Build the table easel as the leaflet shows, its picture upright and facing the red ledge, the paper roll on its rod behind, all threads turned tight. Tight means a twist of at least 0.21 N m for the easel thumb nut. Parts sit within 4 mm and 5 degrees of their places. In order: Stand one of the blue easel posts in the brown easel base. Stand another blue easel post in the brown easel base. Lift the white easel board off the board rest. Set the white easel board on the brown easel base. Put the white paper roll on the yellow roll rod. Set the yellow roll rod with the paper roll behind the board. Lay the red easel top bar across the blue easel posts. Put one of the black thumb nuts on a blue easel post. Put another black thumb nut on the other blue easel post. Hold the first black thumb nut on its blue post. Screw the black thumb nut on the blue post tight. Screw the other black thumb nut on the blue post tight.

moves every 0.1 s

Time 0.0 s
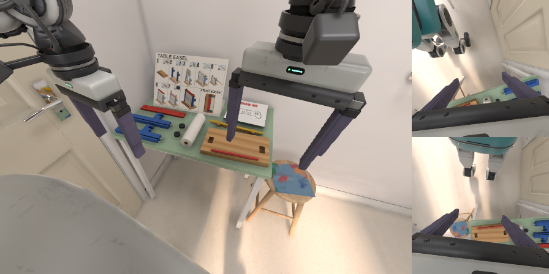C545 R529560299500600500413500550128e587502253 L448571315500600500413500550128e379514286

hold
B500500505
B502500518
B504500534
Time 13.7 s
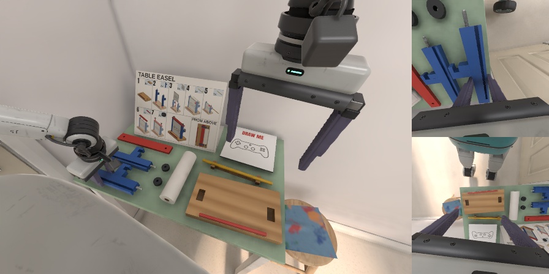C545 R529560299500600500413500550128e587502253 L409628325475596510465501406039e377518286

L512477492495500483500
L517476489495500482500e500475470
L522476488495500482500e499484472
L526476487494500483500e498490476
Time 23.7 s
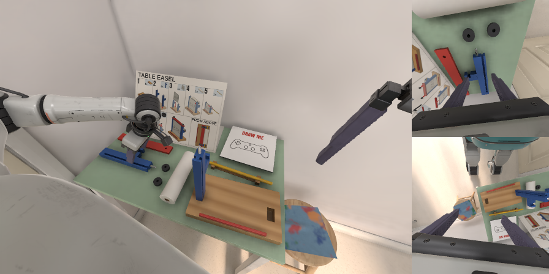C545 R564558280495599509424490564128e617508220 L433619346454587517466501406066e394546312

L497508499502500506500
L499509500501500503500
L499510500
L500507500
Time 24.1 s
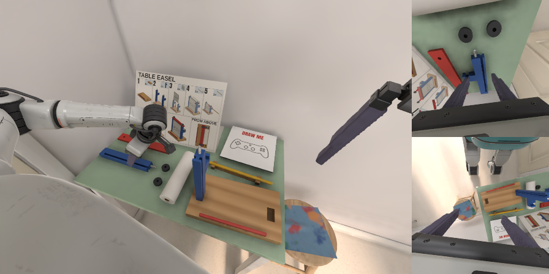C545 R564558280495599509424490564128e617508220 L432623346449584519467501406066e396549313

L501503500
hold
hold
hold
L500509500
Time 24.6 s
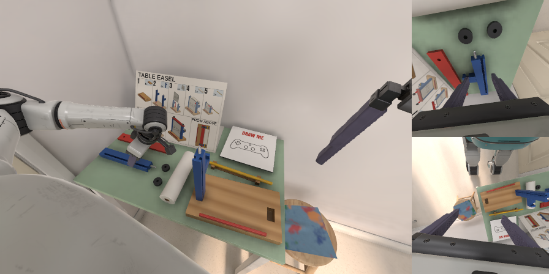C545 R564558280495599509424490564128e617508220 L432624346449584518467501406066e396549313

L500518500
L500521500
L500520499499500500500
L500516499
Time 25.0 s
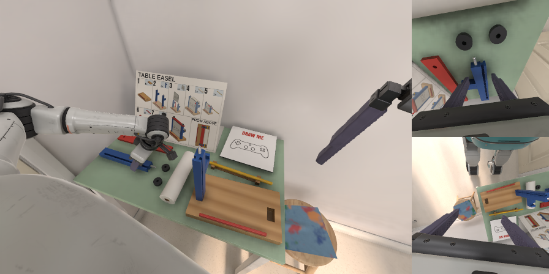C545 R564558280495599509424490564128e617508220 L432632346449584518467500406066e398552314

L500510500
L500505500
L500502500
hold
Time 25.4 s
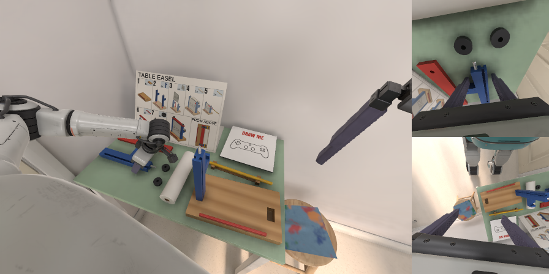C545 R564558280495599509424490564128e617508220 L432635346449584518467500406066e399553314

L500500500500500500460
L500500500500500500460
L500500500500500500460
hold
L500500500500500500460
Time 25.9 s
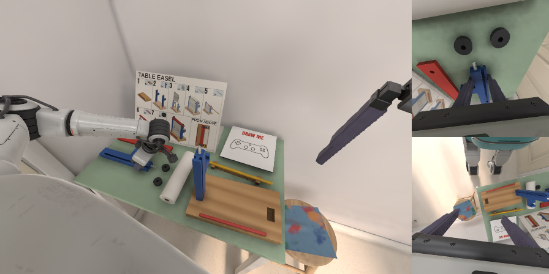C545 R564558280495599509424490564128e617508220 L432635346449584518467500406039e399553314

L500499500500500500490
L500499500500500500490
L500500500500500500490
L500500500
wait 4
L500489500
L500479500
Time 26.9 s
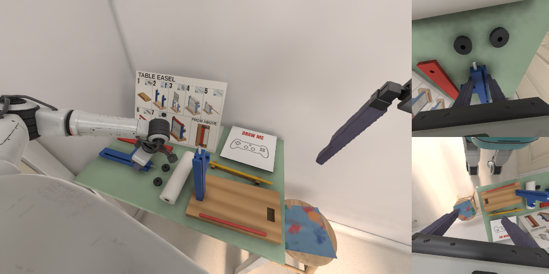C545 R564558280495599509424490564128e617508220 L432634345449584518467500406039e398552314

L500473500500500499500
L503472501500500497500
L510473502498500492500
L519475503497499486500
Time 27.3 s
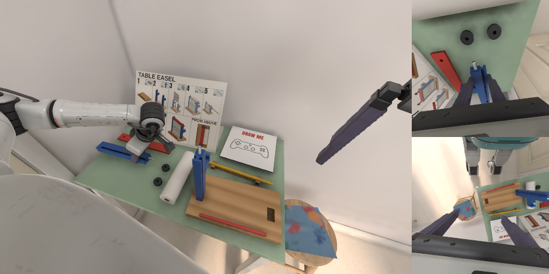C545 R564558280495599509424490564128e617508220 L434622346456588516467501406039e394548312

L529473505496499484500
L538471507496500484500e502489504
L544471507497500485500
L545471505497500486500
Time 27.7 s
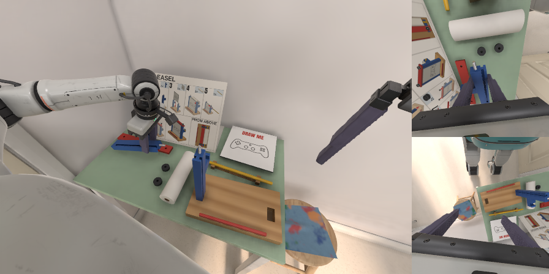C545 R564558280495599509424490564128e617508220 L450610348479597511468503405039e395543313

L546472503497500487500
L547473502497500488500
L547474500497500488500
L548475498497500488500
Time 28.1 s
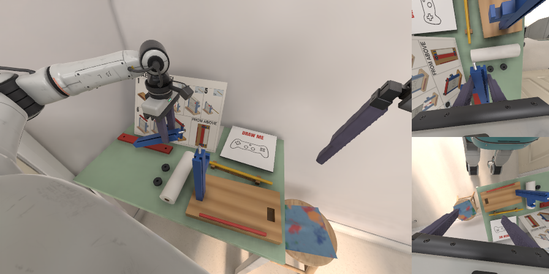C545 R564557280495599509424490564128e617508220 L470598349498600505469504405039e403542319

L548476495497501489500
L548476493498500489500
L548477490498500489500
L548478488497500488500
